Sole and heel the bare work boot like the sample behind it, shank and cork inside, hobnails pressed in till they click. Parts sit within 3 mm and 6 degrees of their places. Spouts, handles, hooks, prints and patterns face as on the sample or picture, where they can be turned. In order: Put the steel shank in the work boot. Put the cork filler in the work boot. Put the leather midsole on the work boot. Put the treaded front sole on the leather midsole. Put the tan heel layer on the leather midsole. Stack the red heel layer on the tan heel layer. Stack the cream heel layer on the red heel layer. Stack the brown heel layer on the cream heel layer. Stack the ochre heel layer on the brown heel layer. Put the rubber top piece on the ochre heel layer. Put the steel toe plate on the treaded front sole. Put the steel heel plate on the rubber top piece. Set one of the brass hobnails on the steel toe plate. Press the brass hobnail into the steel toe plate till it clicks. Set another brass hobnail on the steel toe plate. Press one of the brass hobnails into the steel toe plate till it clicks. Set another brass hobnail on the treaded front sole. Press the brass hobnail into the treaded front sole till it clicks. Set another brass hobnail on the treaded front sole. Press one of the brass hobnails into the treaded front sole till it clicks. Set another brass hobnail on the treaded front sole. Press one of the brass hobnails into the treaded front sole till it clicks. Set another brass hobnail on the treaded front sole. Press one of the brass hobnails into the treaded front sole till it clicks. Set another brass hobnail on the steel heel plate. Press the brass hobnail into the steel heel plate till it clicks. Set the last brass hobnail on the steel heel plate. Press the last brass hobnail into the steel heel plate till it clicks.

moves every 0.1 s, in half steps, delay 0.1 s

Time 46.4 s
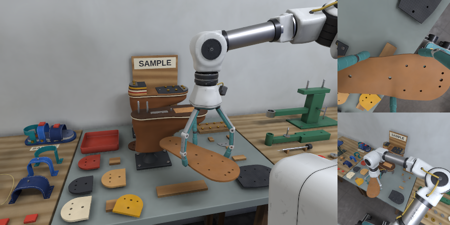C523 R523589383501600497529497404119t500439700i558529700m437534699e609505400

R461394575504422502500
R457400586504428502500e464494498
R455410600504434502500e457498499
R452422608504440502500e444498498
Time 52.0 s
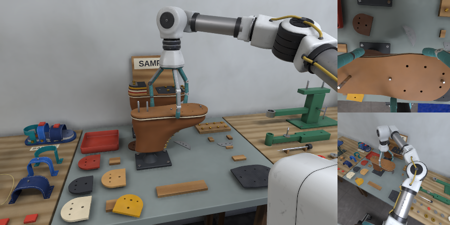C523 R502575432500600501596500474137t500425700i565537700m435537700e585515403

Ri501501500
Ri500499500
Rm500499500
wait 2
R500486496
R502474494i499499500
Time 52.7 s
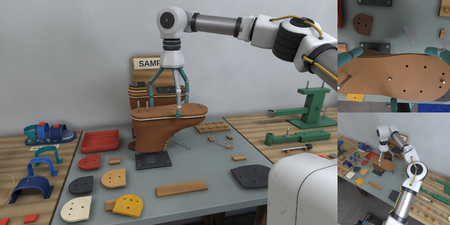C523 R502575432500600501596500474140t500423700i567538699m434538700e586515403

R513464484t500505501i493496501m507497501
R530460470t500501500i499499500m501500500
R554462451502502501500i501501500e564472497
R572468433e586472498
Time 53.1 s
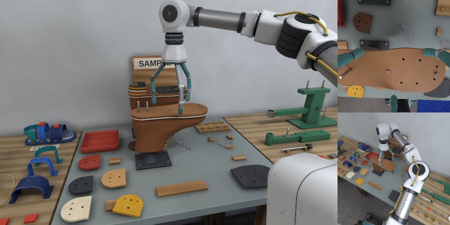C523 R505570429500600501596500474134t500425700i564536700m437537700e588513403

R588478420500504500500e604478497
R595490415498504499500e608488496
R600504414498506499500
R601516417498508499500
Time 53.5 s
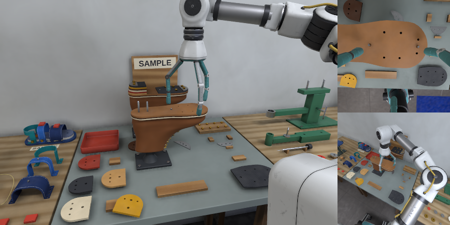C523 R519567417500600502596501471138t500424700i565538700m435538700e604508402

R600534423498512499500
R600552434498516499500
R597570450496522498500
R595582462496526498500e600542491
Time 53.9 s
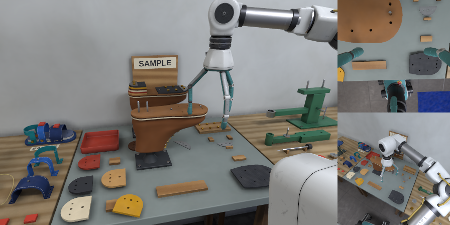C523 R537573405500600502594501465138t500424700i565538700m435538700e623510400

R590590473498530499500e597546487
R589594479498530499500e594550484
R588596483498532499500e588554481
R586596487498532499500
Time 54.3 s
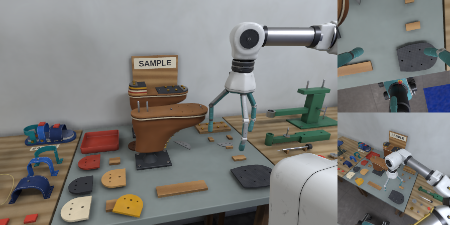C523 R552589401500600501586501449138t500424700i565538700m435538700e639517398

R584596486500532500500
R582596487500530500500
R575588488500528500500
R565576491498526499500
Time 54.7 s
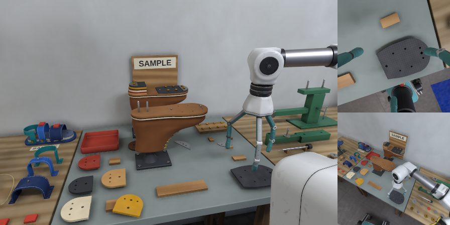C523 R567605399499600500575501434138t500424700i565538700m435538700e654526394

R550556491500520500500
R535540493501514498500
R519520495
R506508496
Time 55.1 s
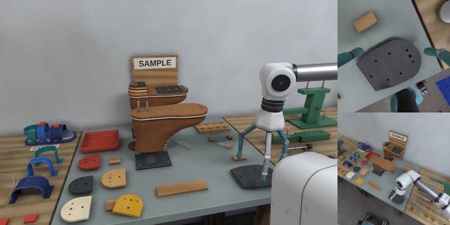C523 R575615398500600500567501426138t500424700i565538700m435538700e663534390

hold
R499498497500500500500
hold
hold
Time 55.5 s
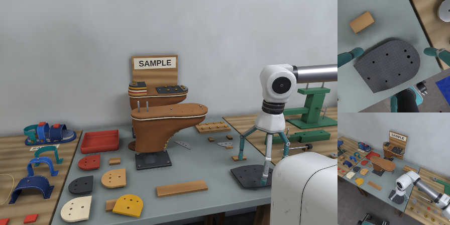C523 R576616398500600500567500426138t500424700i565538700m435538700e663534390

R498510499
R498522499e503504499
R498530499
R498528499
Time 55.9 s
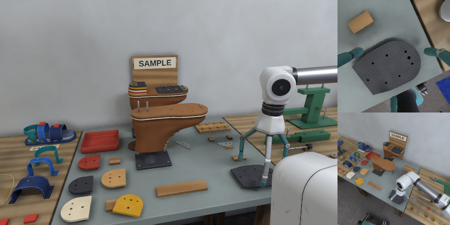C523 R576618398500600500567500426138t500424700i565538700m435538700e663535390

R499522497
R499516497
R499508497
hold
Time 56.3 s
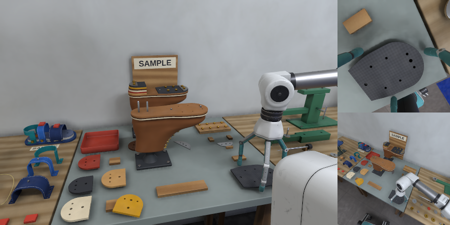C523 R576622398500600500567500426138t500424700i565538700m435538700e663536390

hold
Rt500503500i498499500m502499500
Rt500508500i493496500m507496500
Rt500512500i490494500m510494500
Rt500512500i490494500m510494500
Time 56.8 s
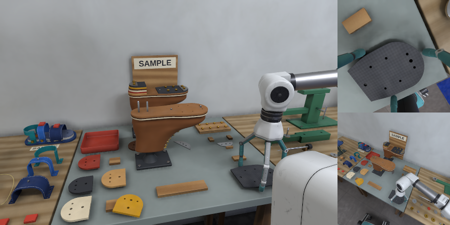C523 R576623398500600500567500426126t500431700i560535700m440535700e663536390

Rt500501500i499499500m502499500
Rt500504501i493496501m508494501
Rt500509501i487493501m514491501
Rt500512501i485492501m515490501
Rt500512500
Ri487493500
Rm515490500
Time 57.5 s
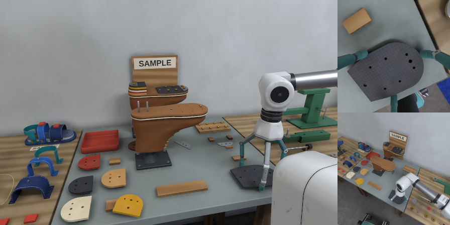C523 R576623398500600500567500426119t500434699i556533700m442534700e663536390

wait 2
R499490497
R499482497
R496468498
R494458499
R486442503m515489500
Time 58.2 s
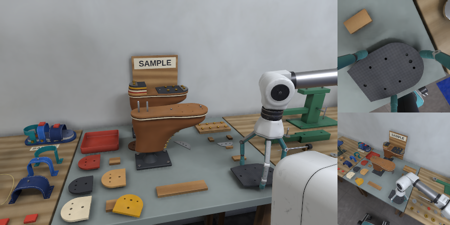C523 R576621398500600500567500426119t500434699i556533700m442534700e663535390

R476428505500498500500
R460406511500496500500e472460510
R445390516500494500500e456446516
R436378518500494500500e446440518
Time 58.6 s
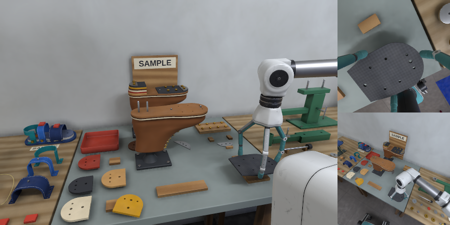C523 R573610399500600500568500426119t500434699i556533700m442534700e661531391

R432372521500494500500e436438518
R428372521500494500500e429438518
R425376527500494500500
R418384534500494500500
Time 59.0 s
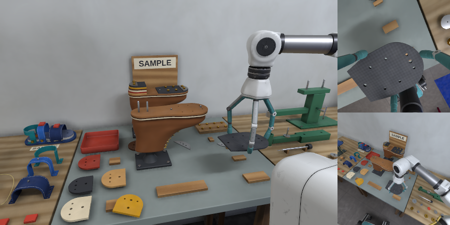C523 R562589403500600500570500429119t500434699i556533700m442534700e650520394

R413392541
R404412552500500500500m514488500
R394436564500504500500e389464520
R387462576502506501500
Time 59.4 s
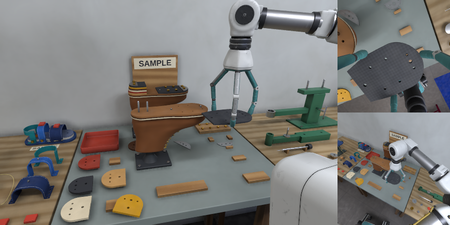C523 R548571410500600499572500431119t500434699i556533700m442534700e634511398

R386482579503508499500
R394498574503508499500
R409510565502508501500
R430514551
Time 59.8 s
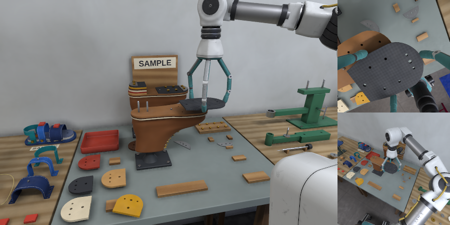C523 R529567423501600499569499428119t500434699i555533700m441533700e613508401

R452512536
R472506519504502502500
hold
hold
